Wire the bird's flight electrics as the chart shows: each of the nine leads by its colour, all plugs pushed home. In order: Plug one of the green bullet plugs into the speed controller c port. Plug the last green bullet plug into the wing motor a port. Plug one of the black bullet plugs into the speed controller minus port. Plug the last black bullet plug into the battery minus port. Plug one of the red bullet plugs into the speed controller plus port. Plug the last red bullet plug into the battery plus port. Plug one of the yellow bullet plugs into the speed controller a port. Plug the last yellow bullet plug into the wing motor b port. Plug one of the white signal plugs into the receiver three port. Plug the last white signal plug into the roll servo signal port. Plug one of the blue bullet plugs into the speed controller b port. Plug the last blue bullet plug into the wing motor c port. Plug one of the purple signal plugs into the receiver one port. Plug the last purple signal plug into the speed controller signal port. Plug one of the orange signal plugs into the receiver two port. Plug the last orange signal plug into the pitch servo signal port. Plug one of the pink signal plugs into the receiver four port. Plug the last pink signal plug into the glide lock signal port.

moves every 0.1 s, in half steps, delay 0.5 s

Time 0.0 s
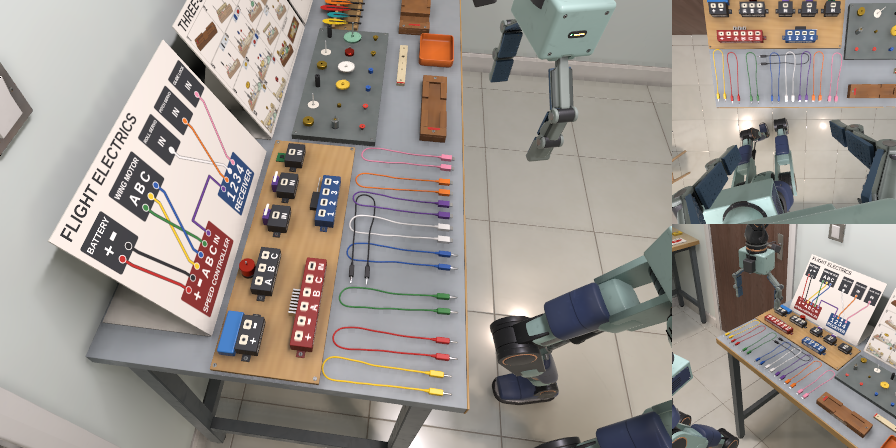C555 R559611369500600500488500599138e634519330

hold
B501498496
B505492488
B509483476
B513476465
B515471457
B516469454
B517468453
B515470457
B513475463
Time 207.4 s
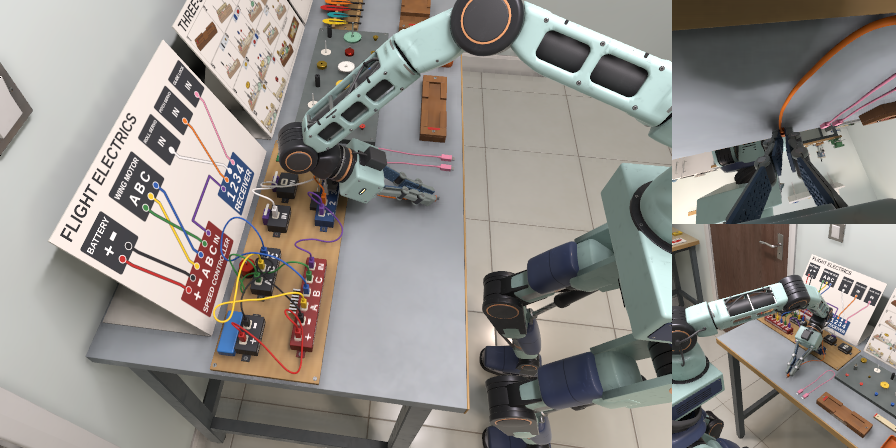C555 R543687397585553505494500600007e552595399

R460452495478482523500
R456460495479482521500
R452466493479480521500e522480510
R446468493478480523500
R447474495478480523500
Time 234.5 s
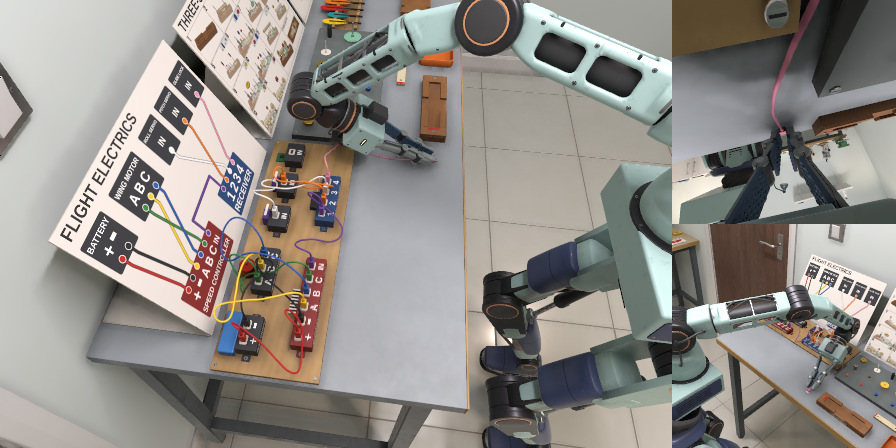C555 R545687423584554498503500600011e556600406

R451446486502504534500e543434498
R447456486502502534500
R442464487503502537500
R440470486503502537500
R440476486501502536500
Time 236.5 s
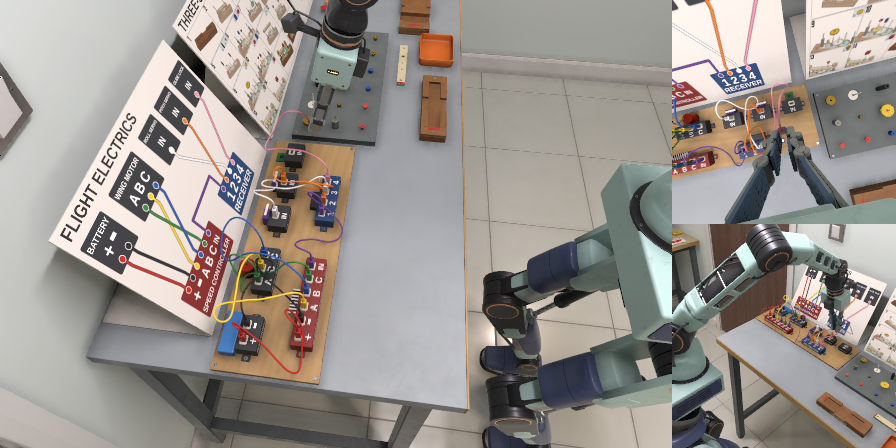C555 R490654414473596505512498599011e587547403

R500562513
R502548505
R501526503
hold
hold
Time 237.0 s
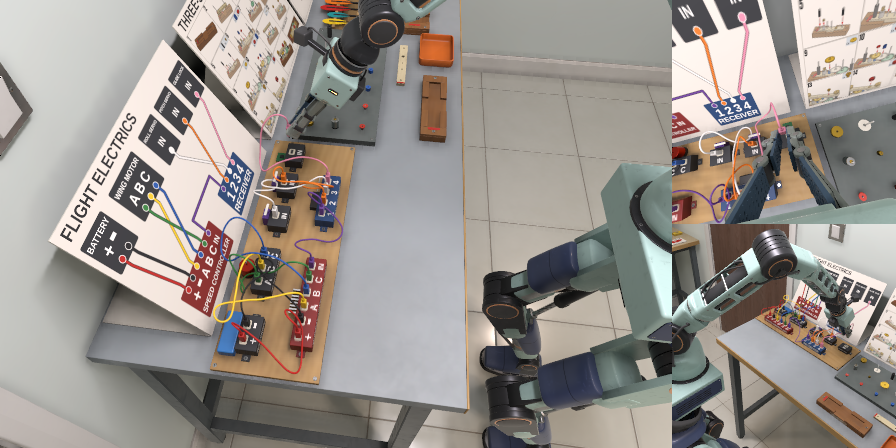C555 R481666422447585508514500599011e586551407

hold
R502500496
R504502495
R503504497
R500506500
R500508500
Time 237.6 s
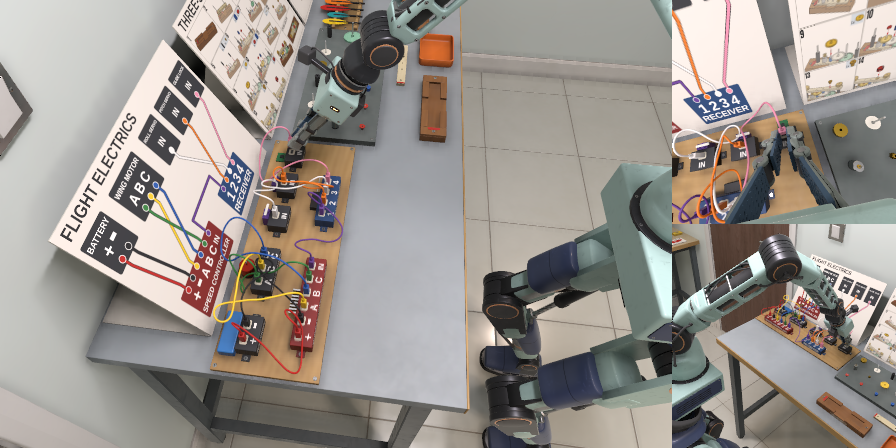C555 R481674424446584508514499599011e581555408

R500510500
R500510500
R500510500
R500512500
R500514500
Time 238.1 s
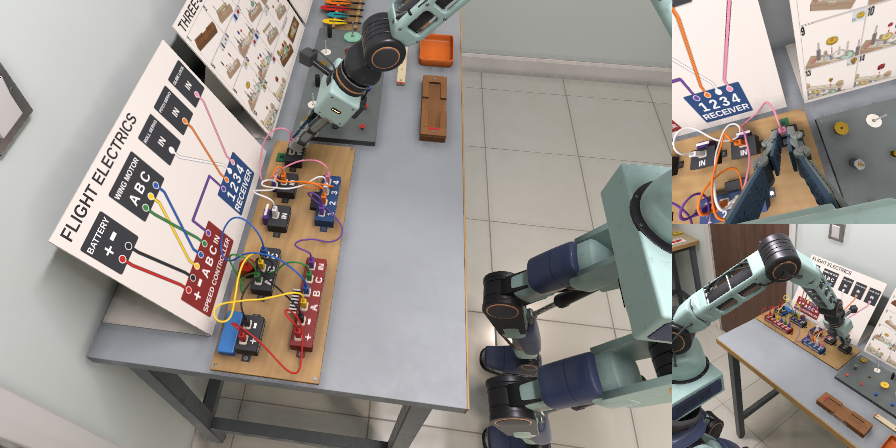C555 R481675423447584508514499599011e581555407

R500516500
R500518500
hold
R500512500
hold
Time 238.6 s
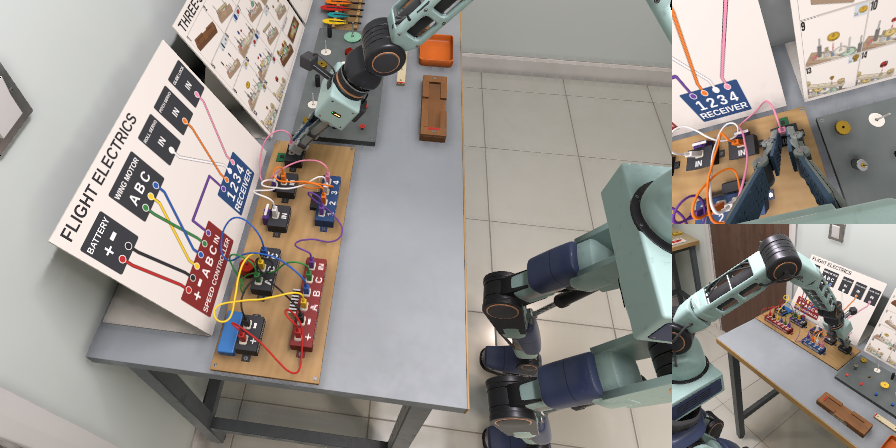C555 R481677423446584508514499599011e579556407

hold
R500508500
R500504500
R500500500
hold
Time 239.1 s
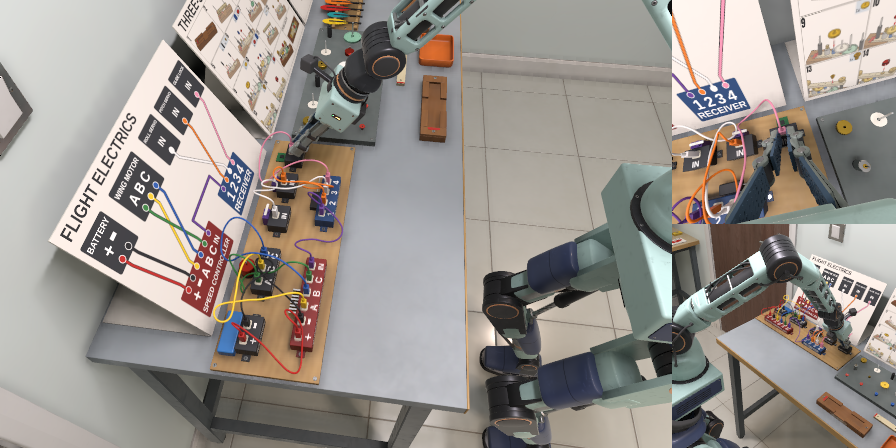C555 R481678423446584508514499599011e579556406

R501498498
hold
hold
R501498498500500500510
R502498501500498500504
hold
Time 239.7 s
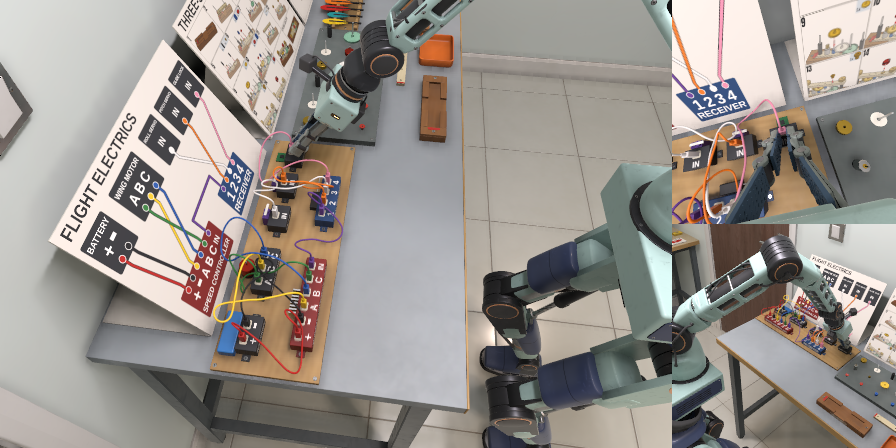C555 R481678423446584508514499599011e579556407

R500500500500500500500
R499502497
hold
R502498501
R503490499
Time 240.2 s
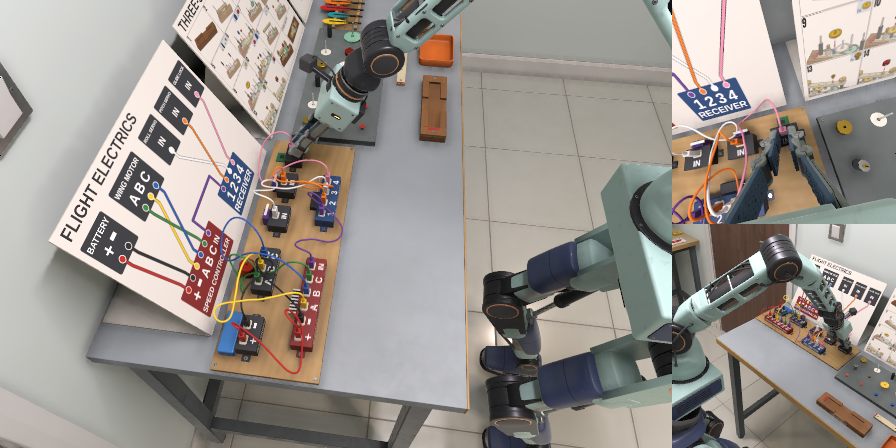C555 R481678423447584508514499599015e579556407

R504480500
R509470500
R514458498
R519448493
R526438488499500497540
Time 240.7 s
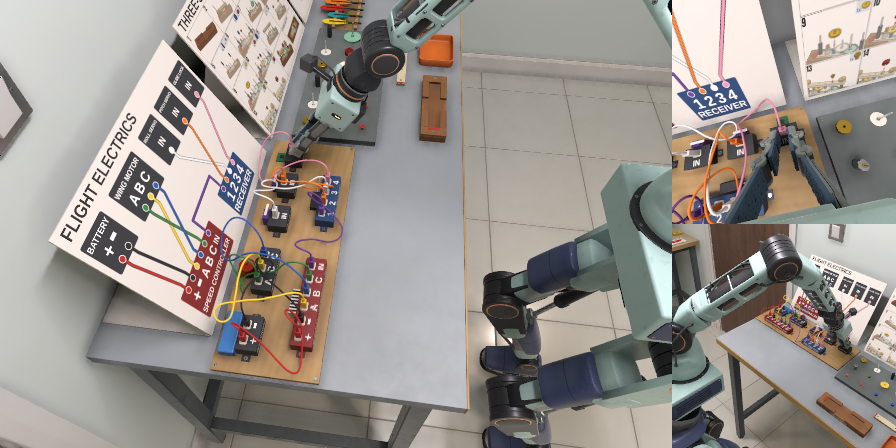C555 R481678423447584508514499599015e579556407

R537430477498500490540e557460496
R550430468498500486540
R559434459497500483540
R562446452497500483534
R564454448497500483500
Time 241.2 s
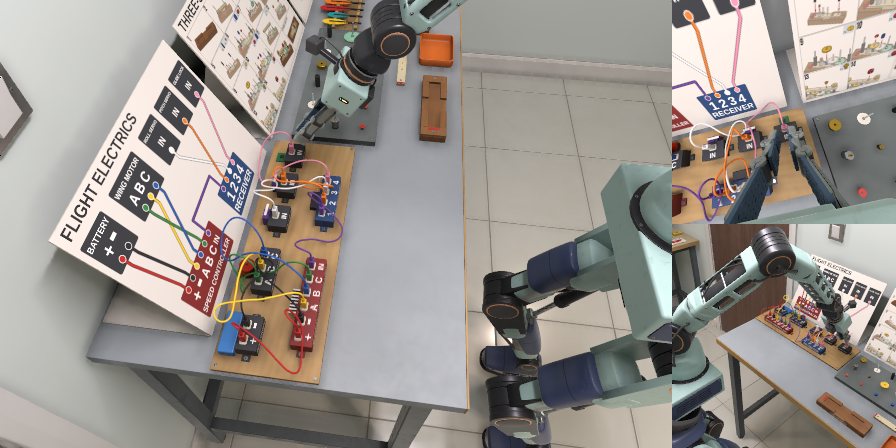C555 R485666422447584508514499599015e586550406

R560464451497500483500
R551474457496500485500
R533486471
R515496487498500495500
hold
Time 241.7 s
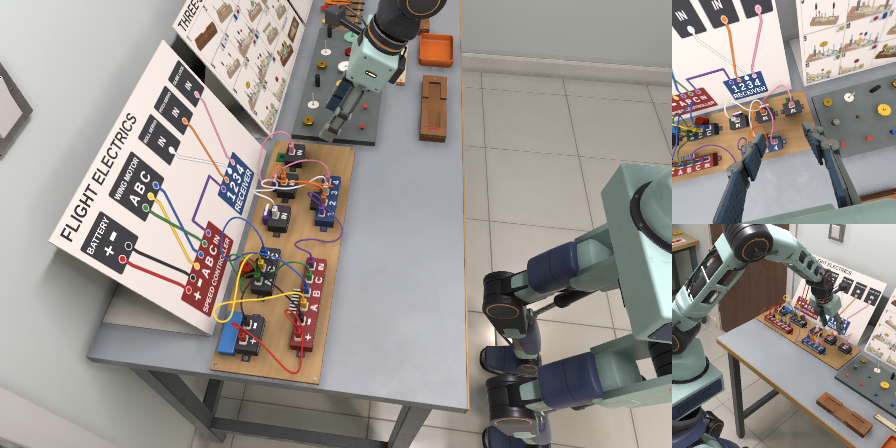C555 R500649411458590507514499599070e600537399

hold
hold
hold
hold
hold
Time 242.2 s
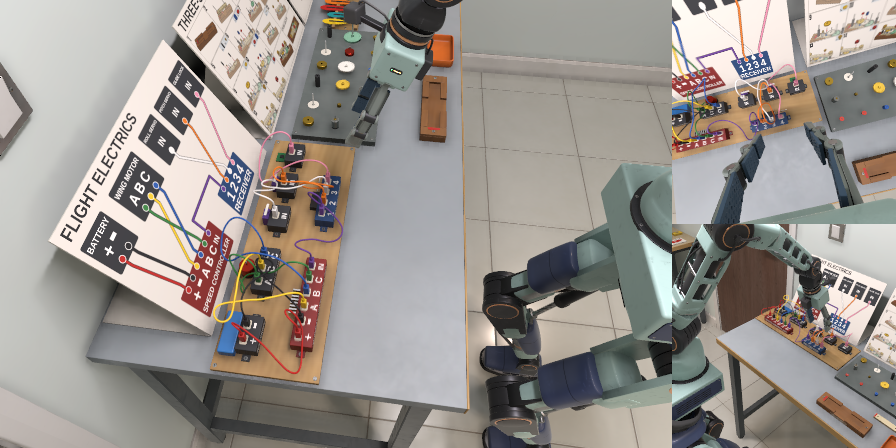C555 R510644403466594506514499599070e607531392

hold
hold
hold
hold
hold
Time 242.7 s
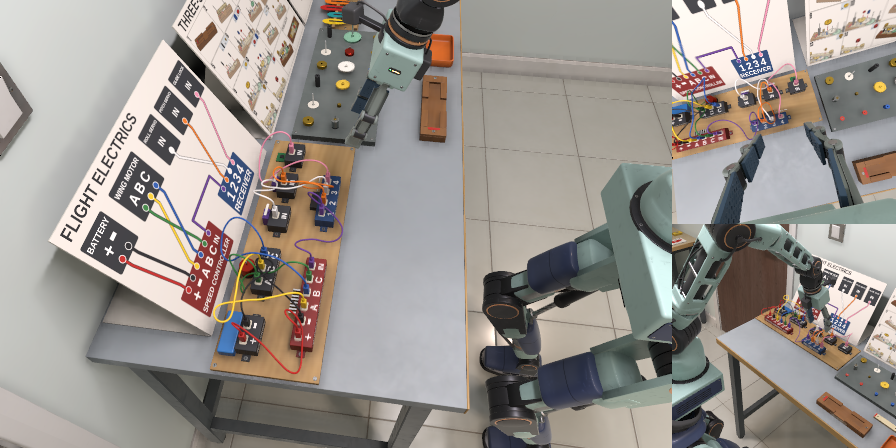C555 R510644403466594506514499599070e607531392

hold
hold
hold
hold
hold
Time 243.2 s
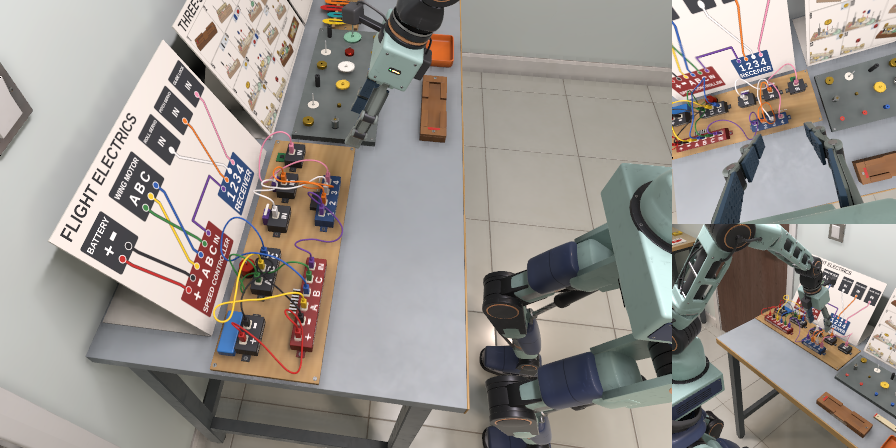C555 R510644403466594506514499599070e607531392

done
